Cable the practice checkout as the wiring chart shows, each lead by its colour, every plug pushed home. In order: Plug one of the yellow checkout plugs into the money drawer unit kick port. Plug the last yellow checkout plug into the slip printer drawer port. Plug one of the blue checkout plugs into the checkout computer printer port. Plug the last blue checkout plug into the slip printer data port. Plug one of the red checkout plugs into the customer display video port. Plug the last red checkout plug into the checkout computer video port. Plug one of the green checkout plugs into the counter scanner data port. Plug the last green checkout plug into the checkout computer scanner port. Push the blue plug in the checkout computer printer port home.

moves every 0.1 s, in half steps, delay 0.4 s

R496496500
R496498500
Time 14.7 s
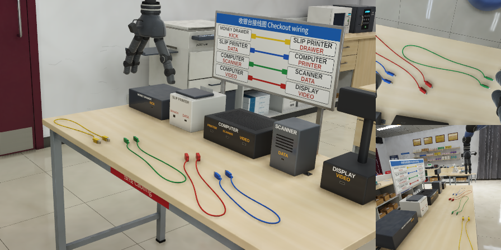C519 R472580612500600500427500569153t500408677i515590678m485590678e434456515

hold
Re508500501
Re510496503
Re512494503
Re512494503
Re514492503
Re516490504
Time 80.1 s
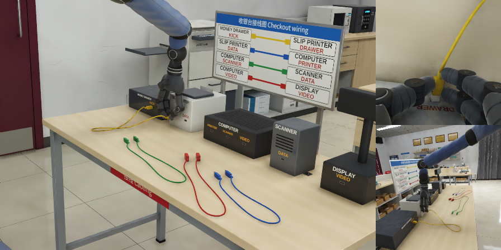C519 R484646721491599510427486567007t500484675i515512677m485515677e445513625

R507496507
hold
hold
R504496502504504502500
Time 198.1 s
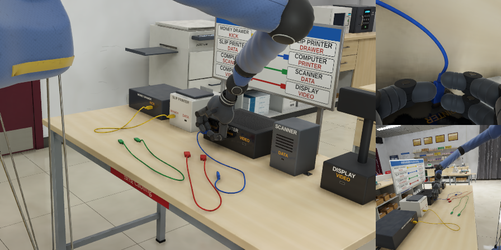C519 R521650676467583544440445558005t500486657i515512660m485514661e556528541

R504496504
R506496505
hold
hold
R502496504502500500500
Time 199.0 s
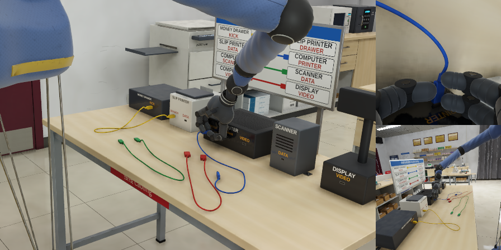C519 R521650677467583544440445558005t500486657i515512660m485514661e556528541

hold
R498496502
R502498502
R504498504
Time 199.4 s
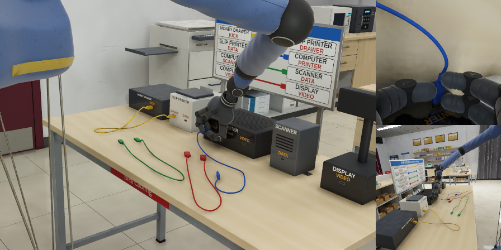C519 R521650677465581547441442557005t500486657i515512660m485514661e556529539

R504498504
R504496504500500500500
hold
hold
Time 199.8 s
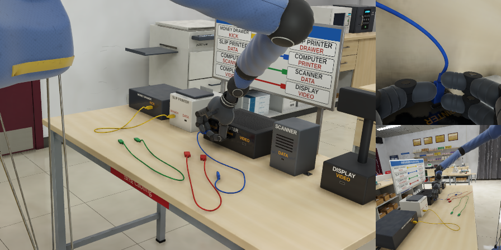C519 R521651677465581547441442557005t500486657i515512660m485514661e556529539

R506496505500500500500
R507496507
hold
hold
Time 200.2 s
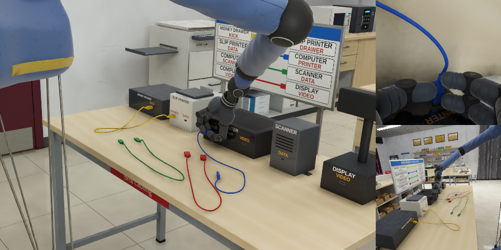C519 R521651677465581546441442557005t500486657i515512660m485515661e556529540

hold
R506496505505498494500
R506498505509494489500
R506498503509494487500
R506496505509494487500e503494494
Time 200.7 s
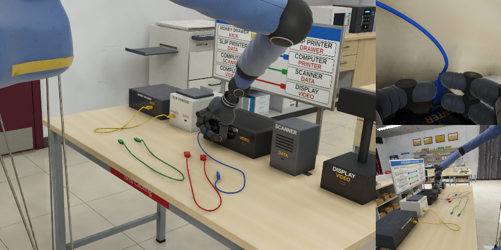C519 R521651677464581546441442556005t500486657i515512660m485515661e556529540

R506496505507496491500
hold
hold
R505494507498502500500
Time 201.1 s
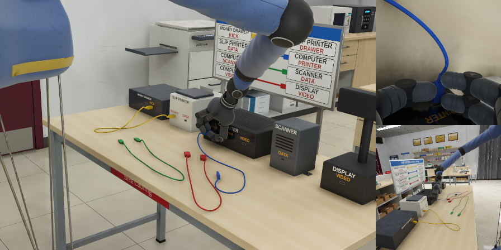C519 R522651677467581549436443552005t500486658i515512660m485515661e556530538

R507494507498502502500
R509494509498502502500
R509496509498504502500
hold
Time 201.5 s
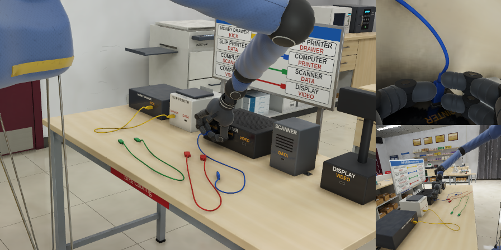C519 R522651677469581551433444549005t500486658i515512660m485515661e556529538

hold
R504496504t500510494i500490494m500488494
R500494500t500505496i500495496m500492496
R498496500t500496499i500504498m500502498
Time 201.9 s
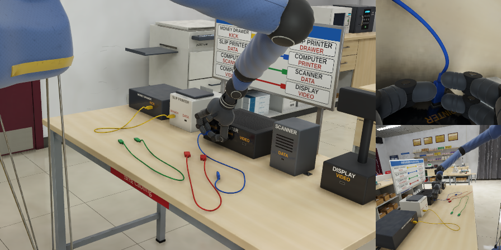C519 R522651677468581550435443551005t500486658i515512660m485515661e556529539

Rt500490501i500511499m500508499
Rt500488502i500512501m500509500
Ri500511502m500508501
Rt500496501
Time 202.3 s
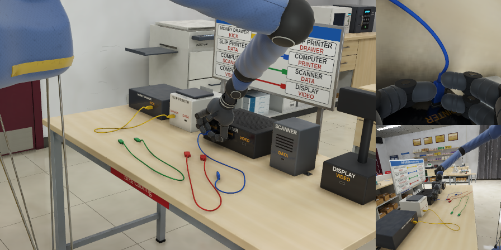C519 R522651677469581550435443551005t500486657i515512660m485515661e556529538

R498496500i500501500m500501500
R498496500498500498500t500501500
R494498499489502491500
R490498499479502484500i500499500
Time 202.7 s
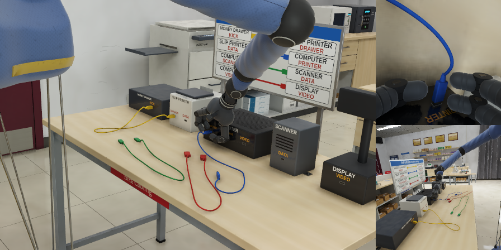C519 R522651678469581550435444551027t500475659i515524660m485523660e556529538

R490498501476504480500
R490500499474504477500
R490498499472504477500e494472584
R492498499470504479500
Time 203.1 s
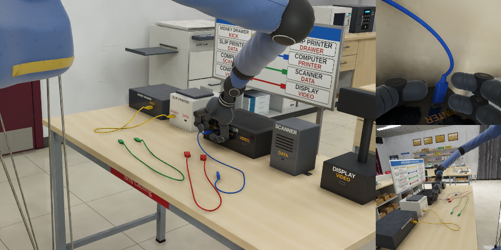C519 R522651677473584546434449554027t500475659i515524660m485524660e556528540

R492498499470504479500
R490500499472504479500
R490500499470504479500
R492500499472504481500
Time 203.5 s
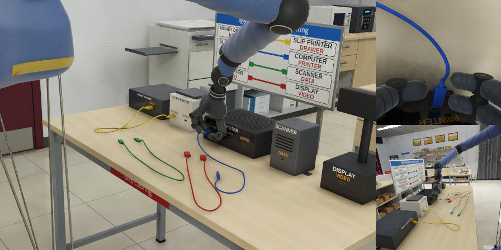C519 R521652677487594530429470564026t500475659i515524660m485524660e556523553

R494498499481502486500
R498498498
hold
hold
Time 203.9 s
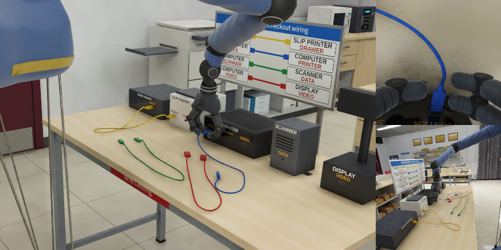C519 R520652676501599511428493569026t500475659i515524660m485524660e552520572

R496496502t500504500i500496500m500496500
R498496504i500495500m500495500
Rt500504500i500495500m500495500
Rt500503500i500495500m500495500
